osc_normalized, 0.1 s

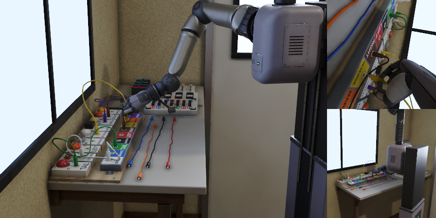R 486 -338 61, 57 -50 -65, 71 70 9, 0, tips 14 32 90, 15 50 93, 5 37 53, -8 36 47. Base. Camera 586 1248 543, -14 -95 -28, -99 15 0

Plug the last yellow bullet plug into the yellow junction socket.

[-0.002, -0.001, 0.006, 0.000, 0.000, 0.000, 1.00, 0.000, 0.000, 0.000, 0.000, 0.000, 0.000, 0.000, 0.000, 0.000, 0.000, 0.000, 0.000, 0.000, 0.000, 0.000]
